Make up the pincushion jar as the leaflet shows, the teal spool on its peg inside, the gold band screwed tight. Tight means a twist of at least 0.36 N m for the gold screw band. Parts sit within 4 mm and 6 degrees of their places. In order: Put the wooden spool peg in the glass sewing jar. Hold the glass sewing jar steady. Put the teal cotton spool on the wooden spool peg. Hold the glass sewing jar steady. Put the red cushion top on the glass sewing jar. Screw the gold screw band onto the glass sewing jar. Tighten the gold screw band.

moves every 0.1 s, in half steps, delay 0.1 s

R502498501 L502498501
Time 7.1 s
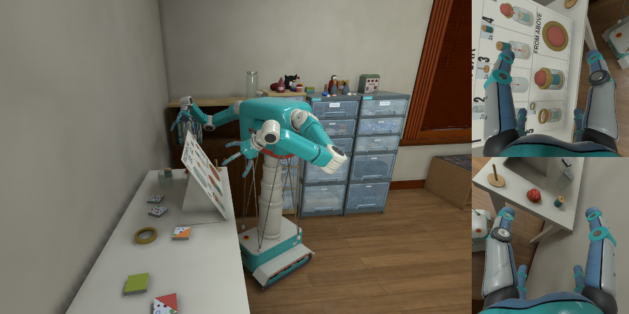C520 R418588629496565424403514517126t500427623i572500623m500572623r428500623e452601716 L502593496440567543565509576126t500573623i573500623m500427623r427500623e597589486

R502494501 L502494501
R502484501e501480507 L502484501e502484501
R502470501e503462511 L502470501e503470499
R501460503e503452511 L502458501e504458502
R502454501e501446510 L502452501e502452501
R502444501e498440508 L500444500e500448500
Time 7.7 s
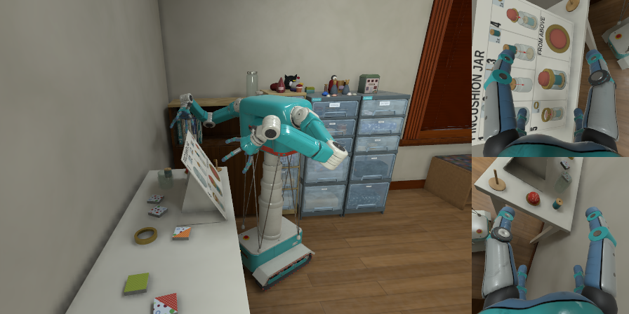C520 R418583630496565424403514517126t500427623i572500623m500572623r428500623e452594717 L502587496440567543565509576126t500573623i573500623m500427623r427500623e598583486

R502448501e499446506 L502448501e500452500
R502456501e502454505 L502454501e502456501
R502458501e503456504 L502458501e502458501
R500456500e503454504 L500456500e502458501
R500456500e503454504 L502456501e502458501
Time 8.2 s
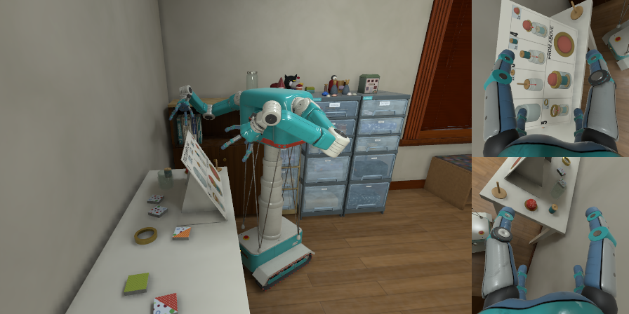C520 R418570630496565424403514517126t500427623i572500623m500572623r428500623e452579719 L502575496440567543565509576126t500573623i573500623m500427623r427500623e598570486

R502456501e503454504 L502456501e502458501
R502456501e502454505 L502458501e502458501
R502458501e502456505 L502458501e502458501
R502460501e503458504 L500460500e502460501
R501458503e503456504 L500458500e502458501
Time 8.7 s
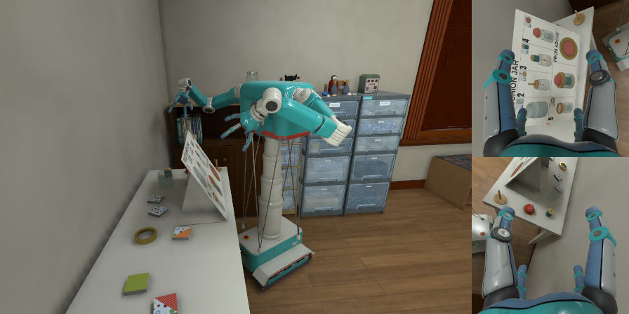C520 R418559629496565424403514517126t500427623i572500623m500572623r428500623e453566720 L502563496440567543565509576126t500573623i573500623m500427623r427500623e598558486

R499456502e502454505 L502456501e502458501
R500456500e502454505 L502456501e502458501
R503460499e502454505 L502460501e502458501
R502468501e505460507 L502468501e504462502
R502480501e505472507 L502480501e504474502
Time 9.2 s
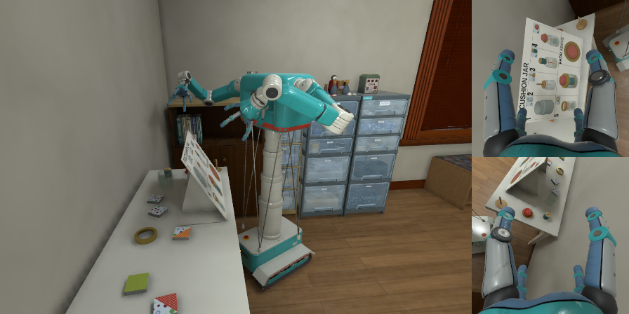C520 R418548629496565424403514517126t500427623i572500623m500572623r428500623e453554721 L502553496440567543565509576126t500573623i573500623m500427623r427500623e598547487

Re503486504
hold
hold
hold
hold
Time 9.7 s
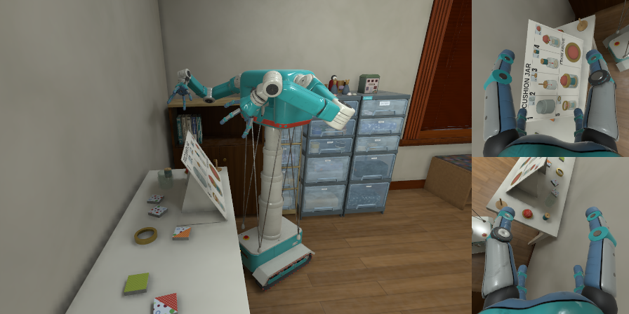C520 R418546629496565424403514517126t500427623i572500623m500572623r428500623e454550722 L502551496440567543565509576126t500573623i573500623m500427623r427500623e599543487

B500500503
B499500511
B497500524
B496500536
L506496501 B495501544
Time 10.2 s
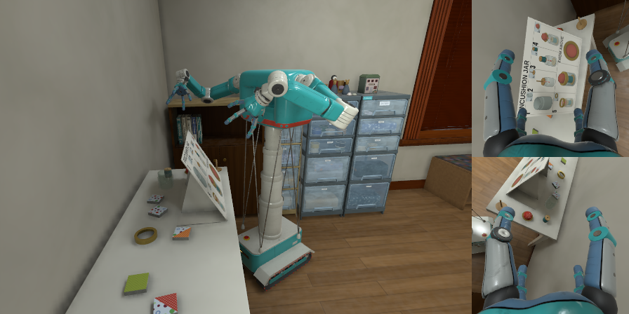C520 R418546624499565424402515513126t500427623i572500623m500572623r428500623e451550719 L508551495438567540561509579126t500573623i573500623m500427623r427500623e603543489

R501496498 B495503552
R499498497 B494504562
R500498497 L503498500 B493505571
B492507577
B492509582
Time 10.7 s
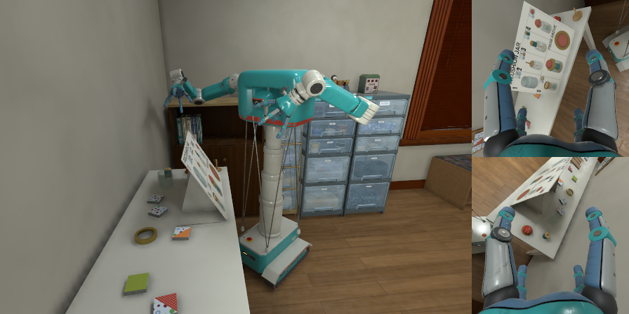C520 R423546599515565425401514493126t500427623i572500623m500572623r428500623e436550700 L537550490431567527544509589126t500573623i573500623m500427623r427500623e630543503

R501498499500498500500 B491510589
L501498499 B492512593
B492514593
L500498500500498500500 B492516590
B492518585
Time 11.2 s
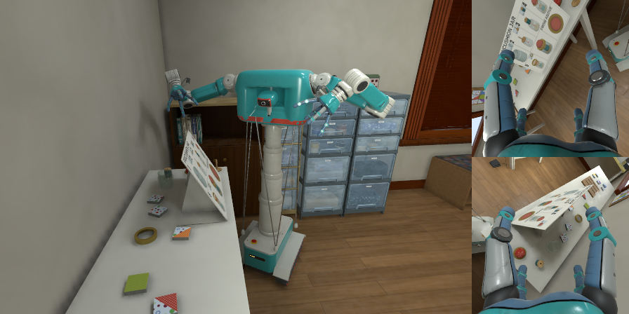C520 R437546566535565433407514466126t500427623i572500623m500572623r428500623e422550667 L576551493426567507518509598126t500573623i573500623m500427623r427500623e662543530

L501496502 B493521579
B493523570
B493525562
R499498503 L498498501 B493527551
B494529542
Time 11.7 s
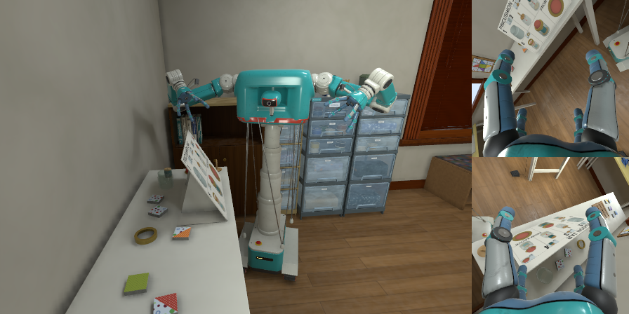C520 R454546541550565443418514445126t500427623i572500623m500572623r428500623e416550634 L607550503427567489494509599126t500573623i573500623m500427623r427500623e683543561

L499498498500502500500 B495530531
R500496500500502500500 L499498498 B496531516
hold
R498496507
hold
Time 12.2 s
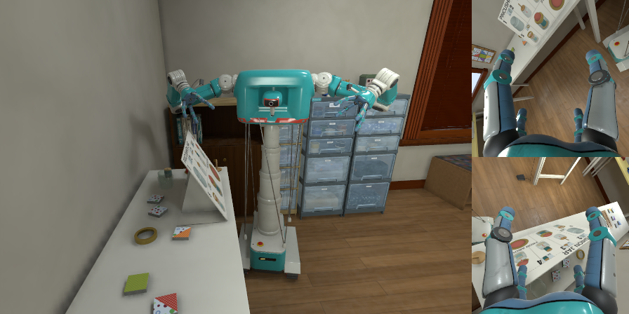C520 R461546533554565446422515439126t500427623i572500623m500572623r428500623e416550621 L616551507428567484487509599126t500573623i573500623m500427623r427500623e688543572

L500498500
L500498498
hold
hold
hold
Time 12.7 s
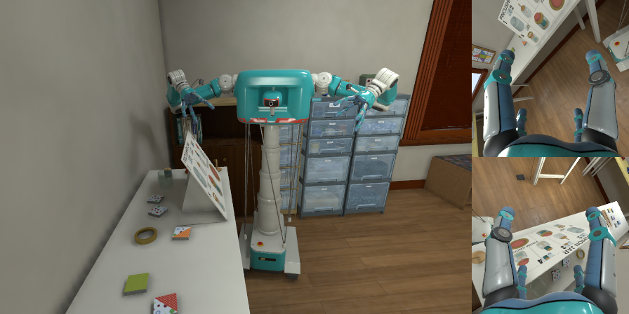C520 R461546533554565446422515440126t500427623i572500623m500572623r428500623e416550622 L616551506428567484487509599126t500573623i573500623m500427623r427500623e688543572

hold
hold
B500500500 E492501
E469505
R499500498 E436511
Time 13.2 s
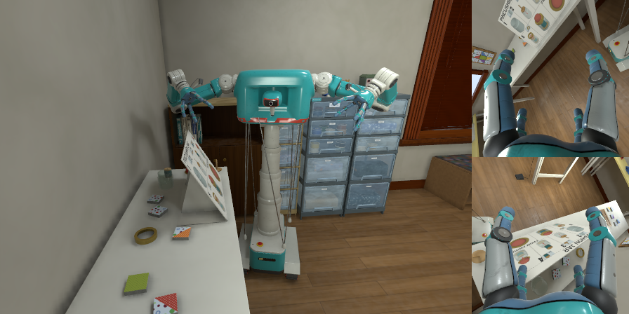C520 R459545535552565445420514441126t500427623i572500623m500572623r428500623e416550623 L613550505427567486489510599126t500573623i573500623m500427623r427500623e687543570

R506496500500498500500 L509496508500498500500 E404516
R508492503 E380520
R503496501 E372521
R497500499 L495498496500502500500 E380520
R497500503500502500500 E404516
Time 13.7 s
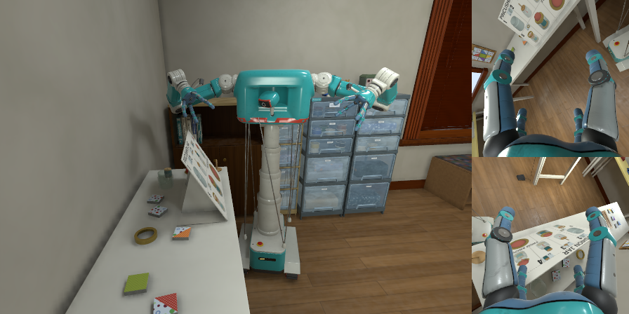C520 R461545533554565447422515439126t500427623i572500623m500572623r428500623e416550621 L616550507428567484487509599126t500573623i573500623m500427623r427500623e688543572

L499498502 E440510
R500496507
L497498501
R499498502
hold
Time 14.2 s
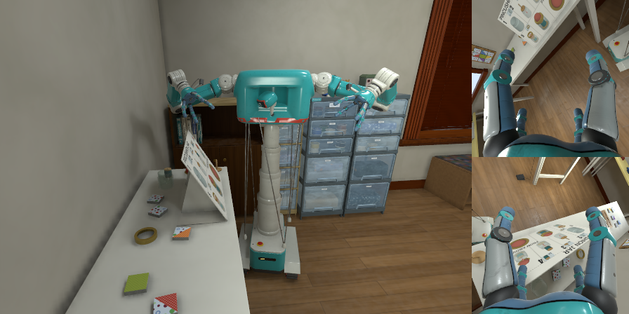C520 R461546534553565446422514440126t500427623i572500623m500572623r428500623e416550622 L616550506428567484487509599126t500573623i573500623m500427623r427500623e687543572

L501496503
hold
R500498504t500503500i497500500m500497500r503500500
R507500524499502506500t500512500i489500500m500489500r511500500
R517506550500504516500i488500500m500488500r512500500
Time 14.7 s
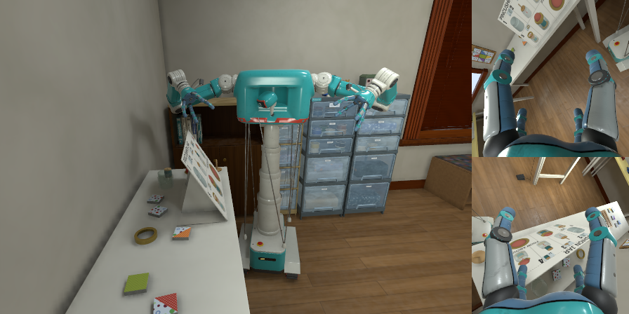C520 R461546535553565446421514440126t500430623i570500624m500570624r430500624e416550623 L616550506428567484487509599126t500573623i573500623m500427623r427500623e687543572

R522534561506510535500t500510499i490500499m500489499r511500499
R525564559513512552500t500507499i490500499m500490499r510500499
R525582554524512561500t500506500i489500500m500489500r511500500
R523586551533510558500t500505500i488500500m500488500r512500500
R518586551539508546500t500505500i488500500m500488500r512500500
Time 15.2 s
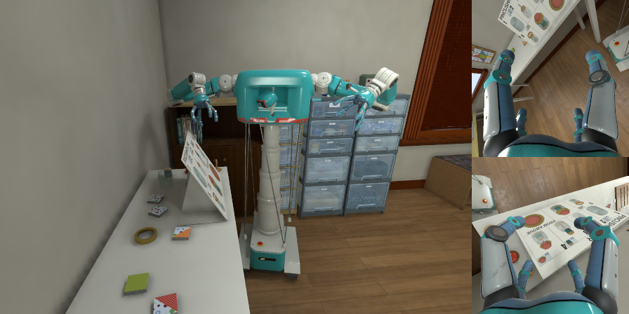C520 R466562549516587453416487448094t500445623i552500623m500552623r448500623e412542627 L616550507428567484487509599126t500573623i573500623m500427623r427500623e687543572

R517586552543506530500t500507500i488500500m500488500r512500500
R518588555542502515500t500508500i488500500m500488500r512500500
R518590555539500503500t500509500i488500500m500488500r512500500
R517590554534500495500t500509500i488500500m500488500r512500500
R517590554529500493500t500512500i488500500m500488500r512500500
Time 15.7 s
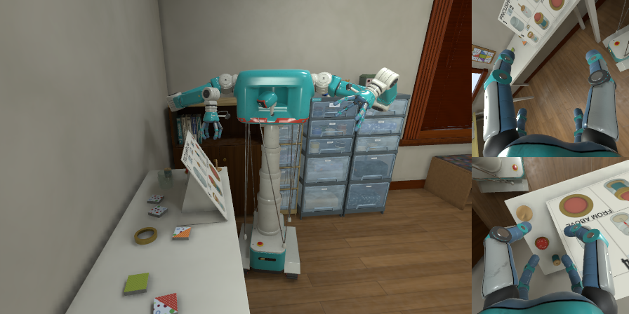C520 R470587564497599488417491445065t500456623i535500623m500534623r466500623e416547616 L616550506428567484487509599126t500573623i573500623m500427623r427500623e687543572

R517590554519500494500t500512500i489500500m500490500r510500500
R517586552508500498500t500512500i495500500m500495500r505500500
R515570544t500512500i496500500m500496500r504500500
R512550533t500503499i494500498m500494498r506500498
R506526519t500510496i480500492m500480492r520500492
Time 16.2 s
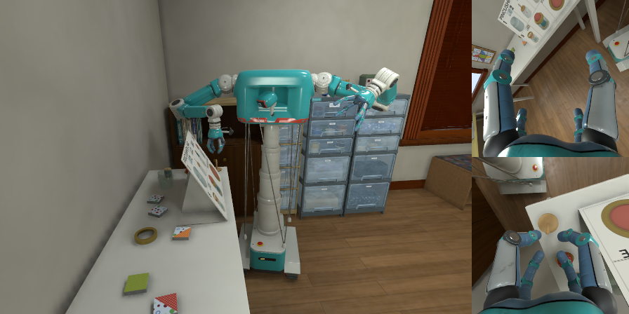C520 R474609577500600500417500445036t500474623i524500623m500523623r477500623e419558624 L616550506428567484487509599126t500573623i573500623m500427623r427500623e687543572

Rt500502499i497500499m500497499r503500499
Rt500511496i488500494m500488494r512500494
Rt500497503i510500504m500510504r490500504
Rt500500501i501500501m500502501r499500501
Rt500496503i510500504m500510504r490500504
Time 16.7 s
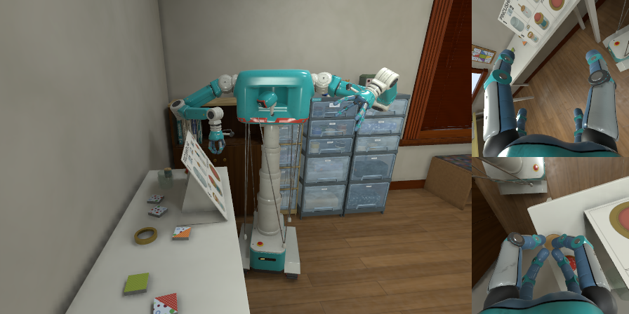C520 R475612578500600499417500445021t500480622i515500620m500515620r485500620e419559626 L616550506428567484487509599126t500573623i573500623m500427623r427500623e687543572

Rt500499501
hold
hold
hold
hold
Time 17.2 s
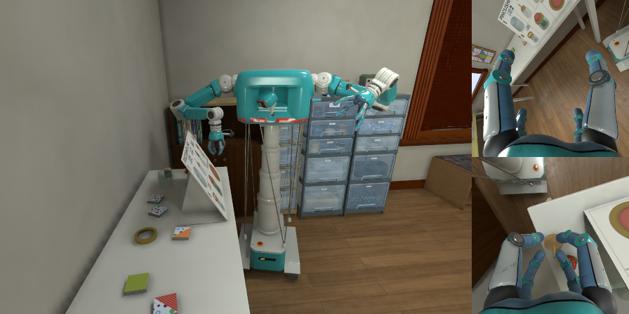C520 R475611578500600499417500445030t500478623i521500623m500521623r479500623e419559626 L616550506428567484487509599126t500573623i573500623m500427623r427500623e687543572

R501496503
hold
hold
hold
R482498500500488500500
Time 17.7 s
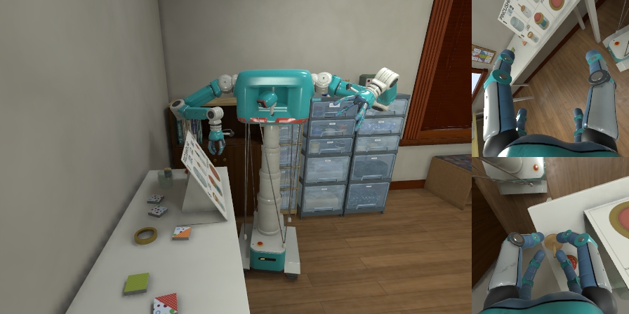C520 R475611578500600499417500445031t500478623i522500623m500522623r478500623e419559626 L616550506428567484487509599126t500573623i573500623m500427623r427500623e687543572

R462498500500476500500
R447498501502466501500
R443498501502460501500
R448498500500466500500
R462498500500476500500
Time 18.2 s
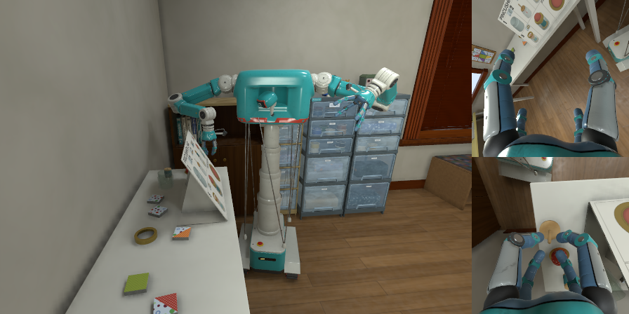C520 R463611578500600500434500425031t500478623i522500623m500522623r478500623e414550631 L616550506428567484487509599126t500573623i573500623m500427623r427500623e687543572

R479498500500486500500
hold
hold
hold
hold
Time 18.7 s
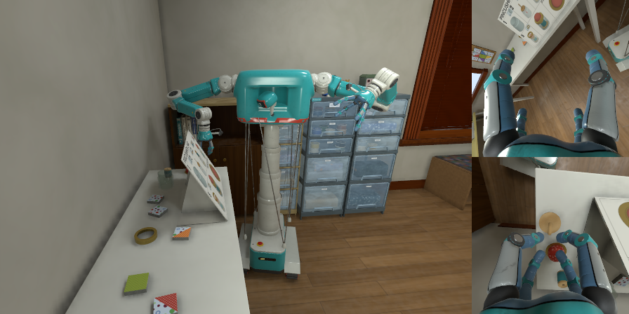C520 R459611578500600500441500419031t500478623i522500623m500522623r478500623e413546633 L616550506428567484487509599126t500573623i573500623m500427623r427500623e687543572

R502516501t500505500i496500500m500496500r504500500
R500532500
R500542500t500505500i495500500m500496500r504500500
R500544500t500505500i495500500m500495500r505500500
R499534502498500499500t500505500i495500500
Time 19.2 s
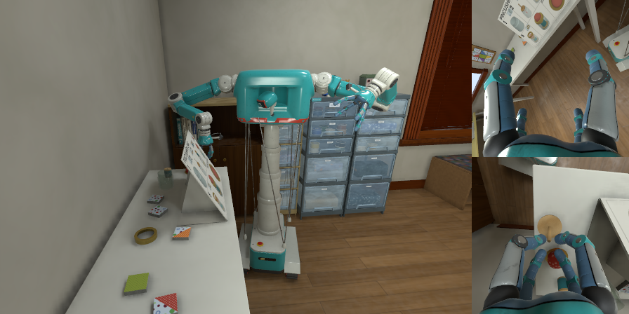C520 R459619578500600501441500419022t500483623i518500623m500518623r482500623e414550633 L616550506428567484487509599126t500573623i573500623m500427623r427500623e687543572

R501520503t500505500i495500500m500495500r505500500
Rt500505500i495500500m500495500r505500500
Rt500505500i495500500m500495500r505500500
Rt500505500i495500500m500495500r505500500
Rt500505500i495500500m500495500r505500500
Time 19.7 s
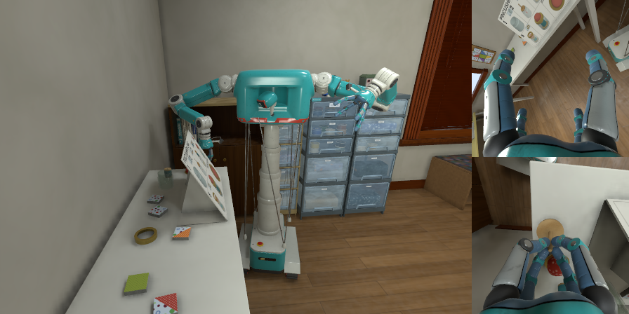C520 R459623578500600500441500419007t500491623i511500623m500511623r489500623e415553634 L616550506428567484487509599126t500573623i573500623m500427623r427500623e687543572

Rt500501500i495500500m500498500r506500500
Rt500502499i497500499m500498499r502500499
Rt500506496i492500495m500491495r508500495
Rt500511494i487500491m500485491r514500491
R500494500t500513493i483500489m500482489r518500489
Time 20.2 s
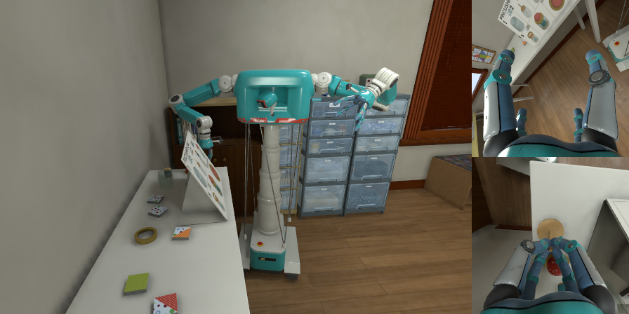C520 R459623578500600500441500419004t500493623i508500623m500510624r491500624e415553634 L616550506428567484487509599126t500573623i573500623m500427623r427500623e687543572

R497472501t500512493i484500490
R494446499
R475428496i485500491
R453420491
R441416487
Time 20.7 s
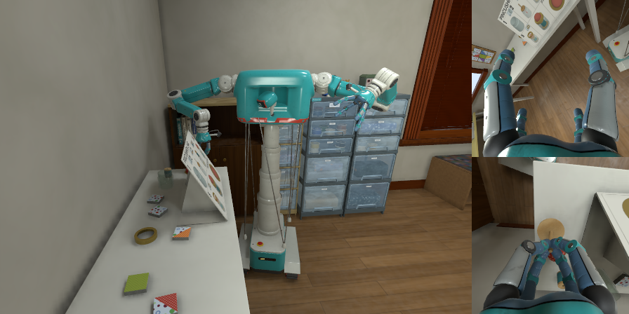C520 R455611577500600500441500419002t500494623i507500623m500510623r491500623e413546634 L616550506428567484487509599126t500573623i573500623m500427623r427500623e687543572

R438418485
R433420480502500501500
R431426472
R428444457
R425466444
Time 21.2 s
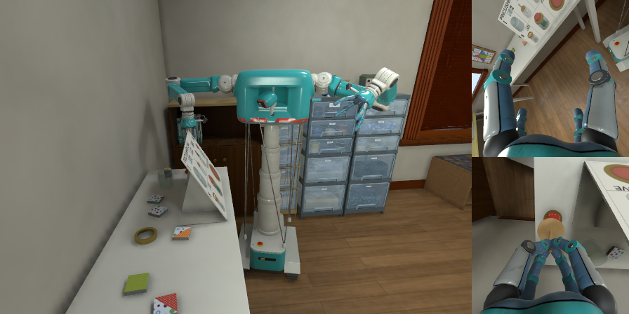C520 R438590571500600500441500419002t500494623i507500623m500510623r491500623e410526638 L616550506428567484487509599126t500573623i573500623m500427623r427500623e687543572

R425484433
R426494427499500502500
R429500424
R435506422
R444514418
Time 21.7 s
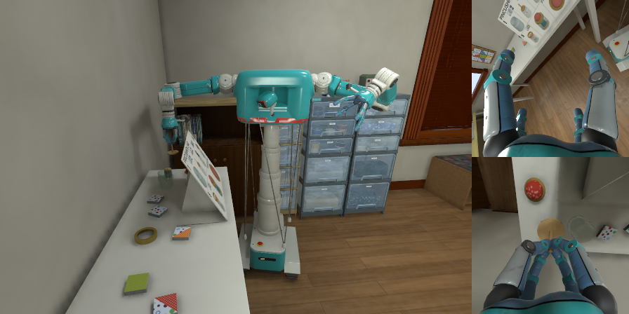C520 R418588552501600500441501419002t500494623i507500623m500510623r491500623e411532627 L616550506428567484487509599126t500573623i573500623m500427623r427500623e687543572

R456522413
R468530411
R480536415
R487532430
R492522451i486501491m499482489r518501488
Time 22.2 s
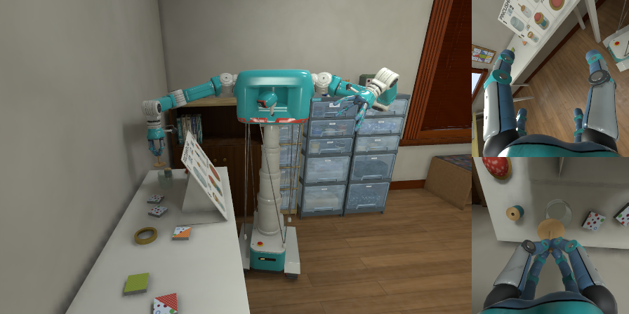C520 R409595529502600501441501419002t500494623i507500623m500510623r491500623e420541603 L616550506428567484487509599126t500573623i573500623m500427623r427500623e687543572

R495510475
hold
R500498500499500502500i486501491m499482489r517501489
hold
hold
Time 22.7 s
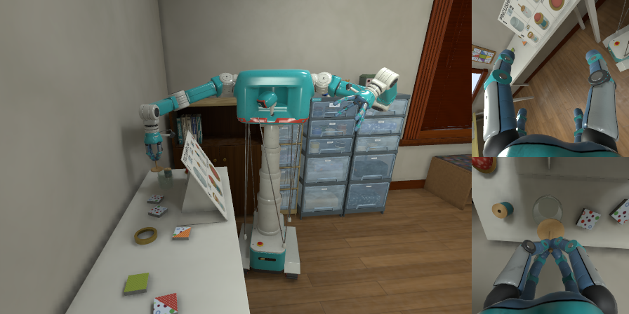C520 R408597524500600500441500419002t500494623i507500623m500509623r491500623e425542595 L615550506428567484487509599126t500573623i573500623m500427623r427500623e687543572

hold
hold
Ri486501491m499482489r517501489
Ri486501491m499482489r517501489
R504498505i486501491m499482489r517501489
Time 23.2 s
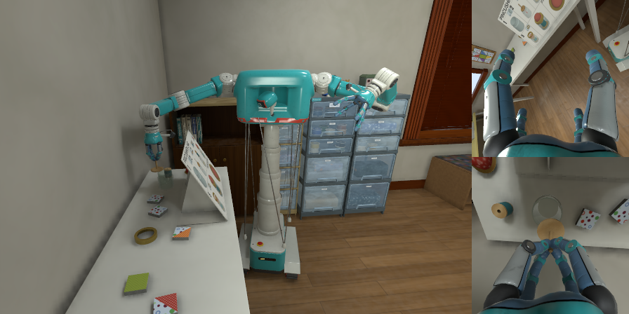C520 R408597524500600500441500419002t500494623i507500622m500509623r491500623e425542595 L615550506428567484487509599126t500573623i573500623m500427623r427500623e687543572

R514500507i486501491m499482489r517501489
R523502512i486501492m499482489r517501489
R530504516i486501492m499482489r517501489
R528508515i486501492m499482489r517501489
R521516511i486501491m499482489r517501489
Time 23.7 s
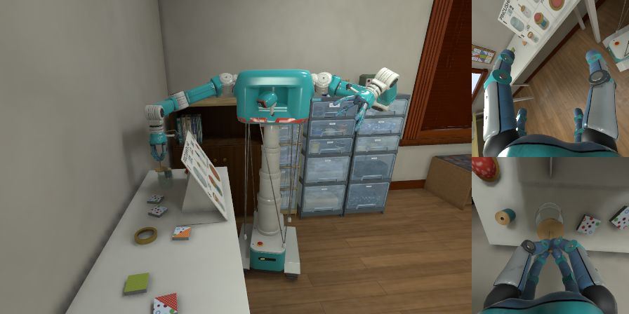C520 R413599526500600500441500419002t500494623i507500623m500509623r491500623e423544598 L615550506428567484487509599126t500573623i573500623m500427623r427500623e687543572

R514520507i486502491m498482489r517501489
R507518504i486502491m498482489r517502489
R502510501i486502492m498482489r517502489
R499504502i486502492m498482489r517502489
Ri486502492m498482489r517502489
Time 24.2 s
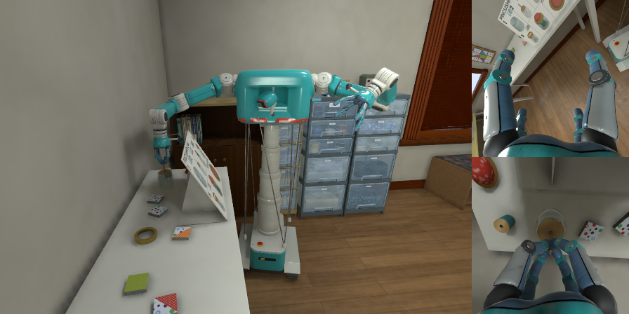C520 R416603527500600500441500419002t500494623i507500623m500509623r491500623e423546600 L615550506428567484487509599126t500573623i573500623m500427623r427500623e687543572

Ri486502492m498482489r518502489
Ri486502492m498482489r518502489
R502504501i486502492m498482489r518502489
R502516501i486502492m498482489r517502489
R501530503i486502492m498482489r518502489
R499540502i486502492m498482489r518502489
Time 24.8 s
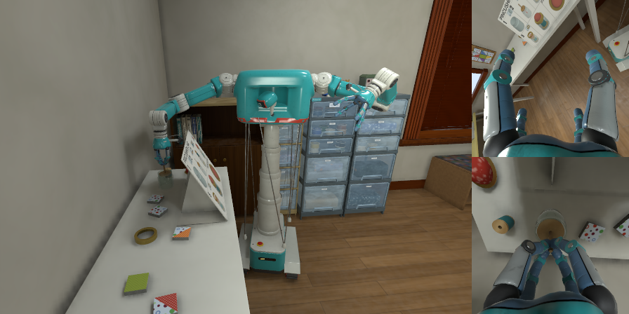C520 R416605527500600500441500419002t500494623i507500623m500509623r491500623e424547600 L616550506428567484487509599126t500573623i573500623m500427623r427500623e687543572

R499546502i486502492m498482489r518502489
R501546503t499511494i486502492m498482489r518502489
R501538503499500502500i486502492m498482489r518502489
R499528502i486502492m498482489r518502489
R499516502i486502492m498482489r518502489
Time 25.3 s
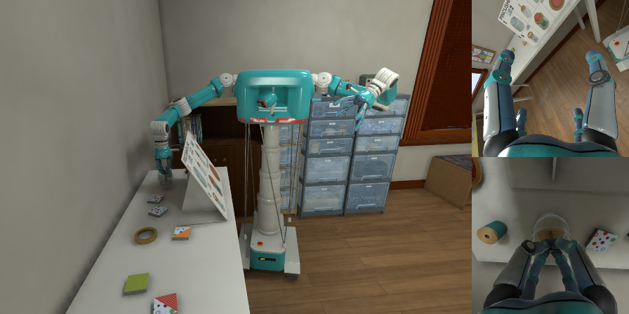C520 R416617527500600500441500419002t500494623i507500623m500509623r491500623e426553599 L616550506428567484487509599126t500573623i573500623m500427623r427500623e687543572

Ri486502492m498482489r517502489
Ri486502491m498482489r517502489
Ri486502491m498482489r517502489
Ri486502491m498482489r517502489
Rt500506497i493501496m499490495r509501495
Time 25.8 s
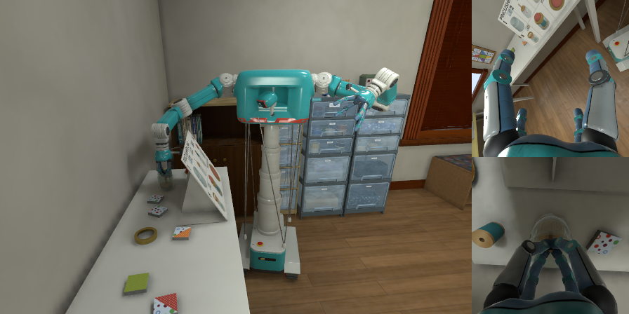C520 R416620527499600500441500419002t500494623i507500623m500509623r492500623e427554599 L616550506428567484487509599126t500573623i573500623m500427623r427500623e687543572

R499498502t500499500i500500501m500499500r501500500
R499496502t500499500i502500500m500501500r498500500
Rt500498500i503500500m500503500r497500500
R500490500t500497499i504500499m500504499r496500499
R500478500t500496500i505500500m500504500r495500500
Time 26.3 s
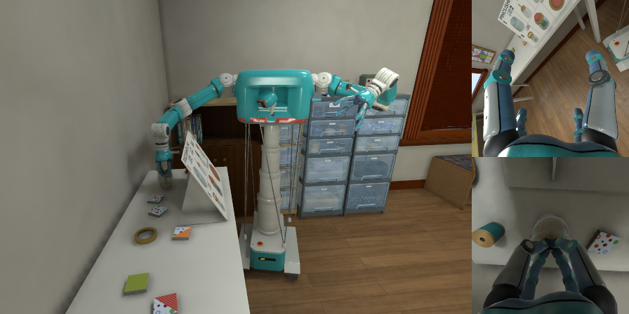C520 R416619527499600500441500419006t500491624i508500623m500511624r491500623e427554599 L616550506428567484487509599126t500573623i573500623m500427623r427500623e687543572

R500476500t500497500i505500500m500504500r495500500
Rt500498500m500501500r498500500
Ri501500500m500499500
hold
Rr501500500
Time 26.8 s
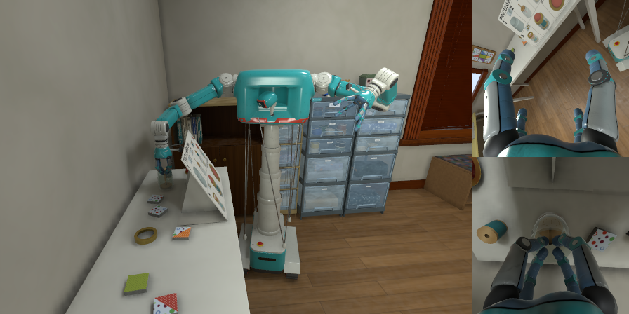C520 R415616527499600500441500419013t500487623i513500623m500514623r486500623e426552599 L616550506428567484487509599126t500573623i573500623m500427623r427500623e687543572

R499484506t500491500i508500501m500508500r492500501
R499462515t500483500i517500501m500517500r484500501
R493460544t500476500i524500500m500524500r476500500e465476545
R485478580t500480500i521500500m500521500r479500500
R481504603501500498500
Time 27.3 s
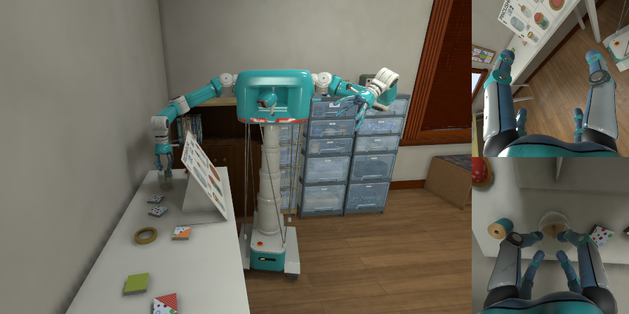C520 R415611531499600500441499419042t500471624i527500624m500527623r473500624e422549604 L616550506428567484487509599126t500573623i573500623m500427623r427500623e687543572

R481520608
R483526593
R488524570
R493516544
R496506520
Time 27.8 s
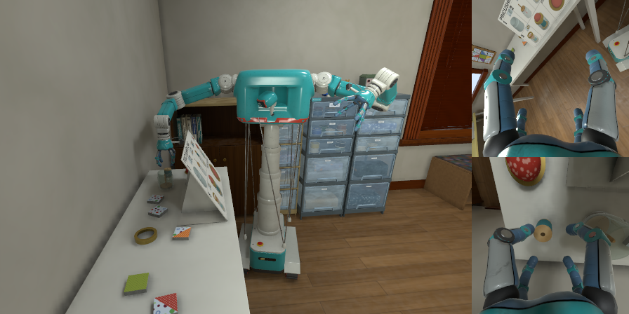C520 R410616556500600500441500419068t500459623i540500623m500540623r460500623e413546627 L616550506428567484487509599126t500573623i573500623m500427623r427500623e687543572

hold
hold
hold
hold
R498514499t500509500i491500500m500491500r509500500
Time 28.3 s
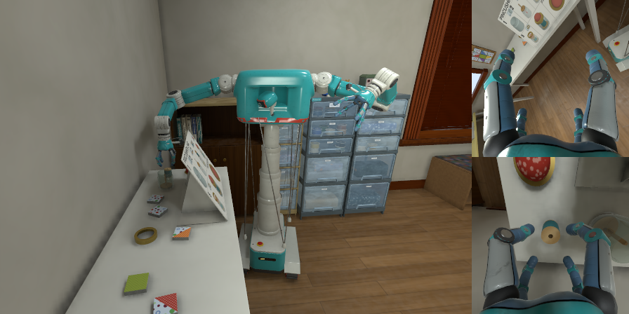C520 R410617558500600500441500419068t500459623i540500623m500541623r460500623e413545629 L616550506428567484487509599126t500573623i573500623m500427623r427500623e687543572

R497532496t500512500i488500500m500488500r512500500
R499542497t500513500i487500500m500488500r513500500
R500542500t500512500i487500500m500487500r513500500
R499532502t500504499i495500499m500495499r505500499
R500518500498500499500t500508497i490500496m500489496r511500496
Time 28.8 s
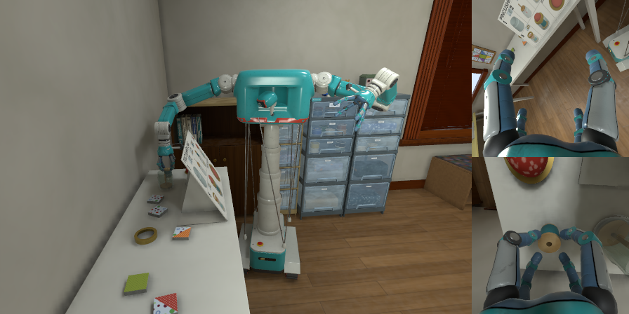C520 R409626558500600500441500419041t500474624i527500624m500528624r473500624e415550627 L616550506428567484487509599126t500573623i573500623m500427623r427500623e687543572

Rt500502499i498500499m500498499r502500499
Rt500506499i492500498m500493498r508500498
Rt500509497i487500495m500488496r514500495
Rt500512495i483500493m500484494r518500493
Rr517500493
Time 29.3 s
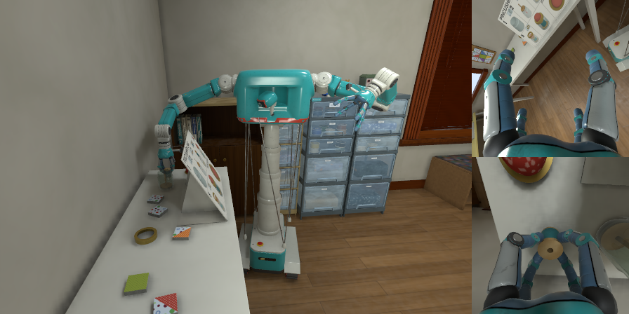C520 R409628557500600500441500419032t500477623i523500622m500523622r477500623e415552627 L616550506428567484487509599126t500573623i573500623m500427623r427500623e687543572

hold
R499496502
R500474500
R501446494
R500424470
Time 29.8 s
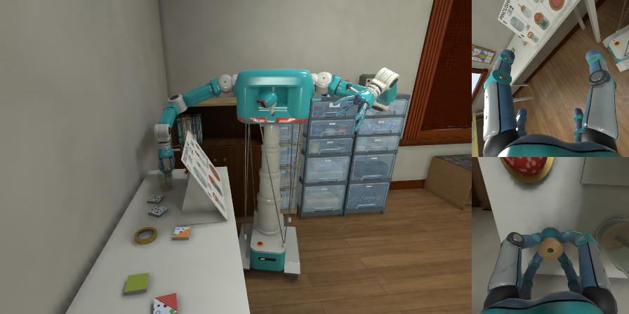C520 R409626557500600500441500419031t500478623i522500622m500523622r477500623e415551627 L615550506428567484487509599126t500573623i573500623m500427623r427500623e687543572

R501418446
R501420430
R500428423502500501500
R500448414
R501470412
